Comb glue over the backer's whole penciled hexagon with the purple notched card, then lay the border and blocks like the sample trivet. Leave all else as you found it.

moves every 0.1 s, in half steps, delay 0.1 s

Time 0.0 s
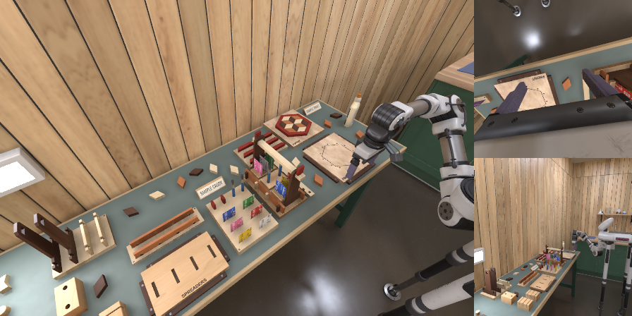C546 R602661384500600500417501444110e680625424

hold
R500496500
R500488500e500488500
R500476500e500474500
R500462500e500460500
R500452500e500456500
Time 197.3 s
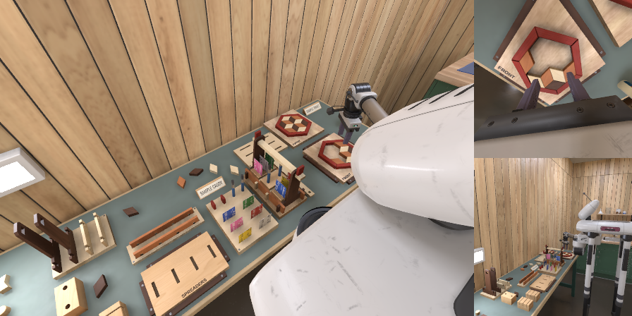C546 R603671447504600500497500600053e602615357

R385416533500512492500
R380422526500512492500
R376426519500512492500
R373430510500512492500
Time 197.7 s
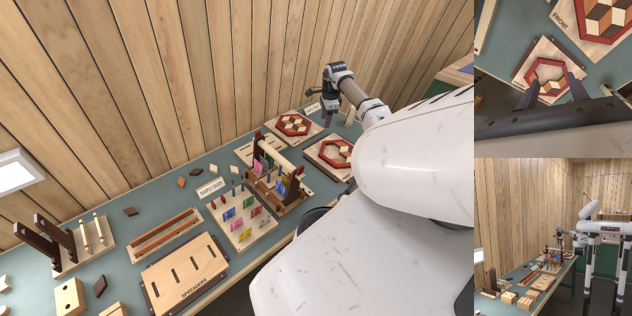C546 R580654453509600500505500600053e590606365

R372436506500514492500
R369444501500514492500
R365448499498514491500
R363456492498514491500
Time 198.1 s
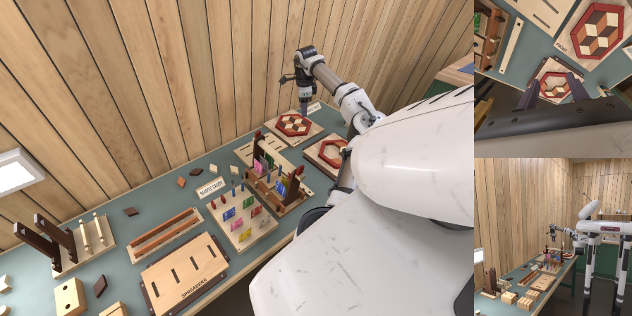C546 R551640453516599498515500599053e575599372

R360464485498514491500
R359478479498514491500
R359490473498512491500
R362510465498512491500
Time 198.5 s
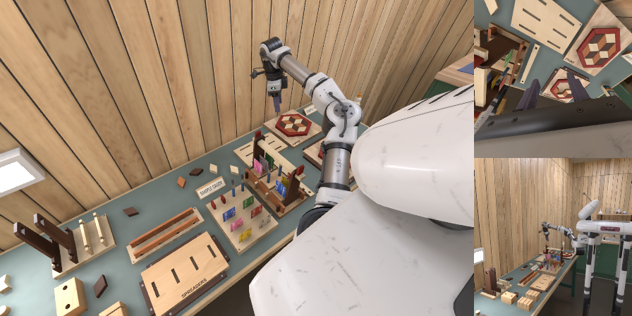C546 R523635449522597495525500597053e558596377

R368526458498512491500
R377550452497514493500
R391572447497512493500
R410594442497512493500e471526510
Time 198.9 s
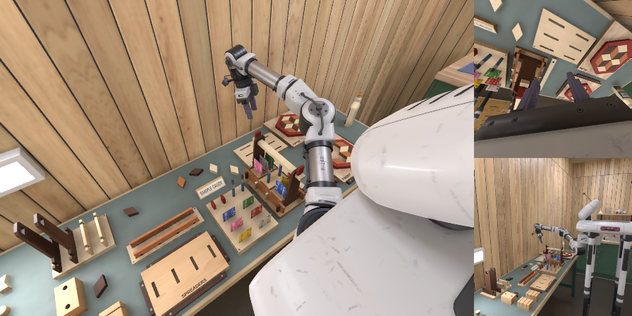C546 R501642441526596492532500595053e546600381

R429608440497510493500e482524508
R449618442497510495500
R463624443497508495500
R480618451498508498500
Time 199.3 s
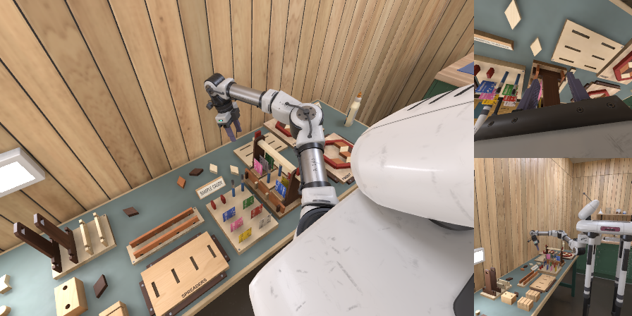C546 R488664429530595488539500592053e543607383

R488604459498506498500
R497576473
R497552483
R500524492
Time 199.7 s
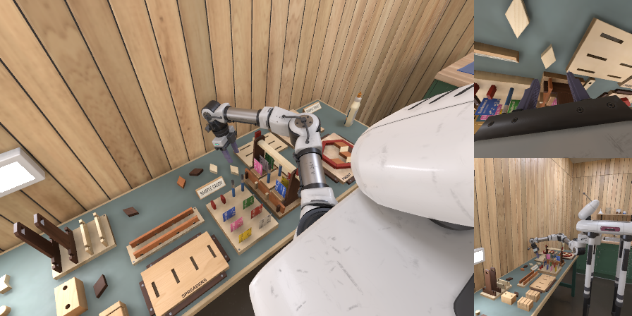C546 R486684421531594486542500591053e544614384

R500508498
hold
hold
R500500500
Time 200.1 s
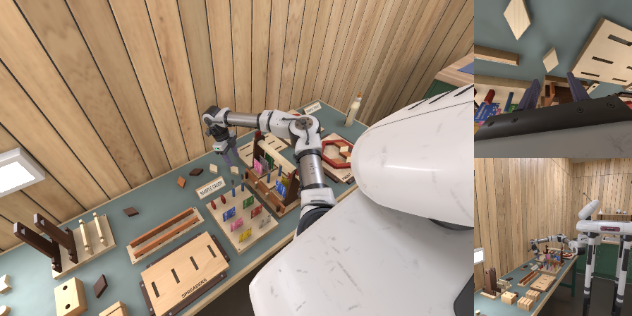C546 R486685421531594486542500591053e545614384

Re494484499
R498500500e485456493
Re476438489
Re470434486
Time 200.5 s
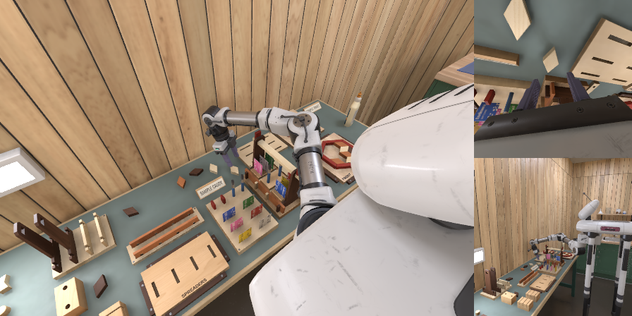C546 R486685421531594486542500591053e542608383

R500498500e471438484
Re465440482
R498498500e461444480
Re457448479
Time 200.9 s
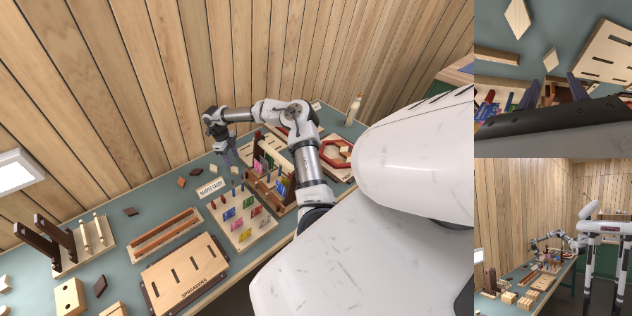C546 R486685421531594486542500591053e535596380

R500498502e461458480
R500498502e476474487
hold
hold
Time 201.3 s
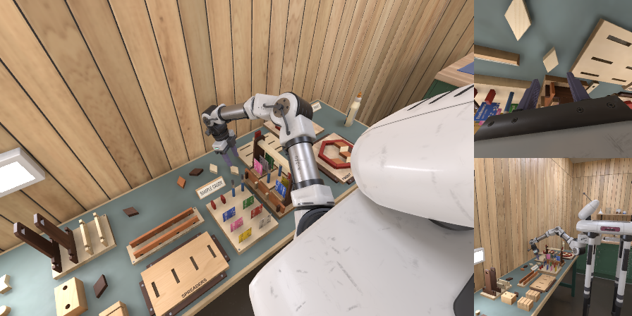C546 R486685421531594485542500591053e530590377

hold
R498510500
R498520500500498500500e507518508
R498534500500496500500e514532513
R500544500500494500500e517542518
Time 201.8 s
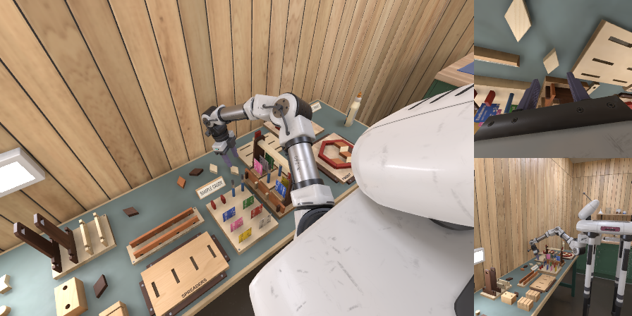C546 R485688421531594486541500591053e531593378

R502550500500494500500e515546517
R502550500e515548517
R500542500e512542513
R500528500e508532510
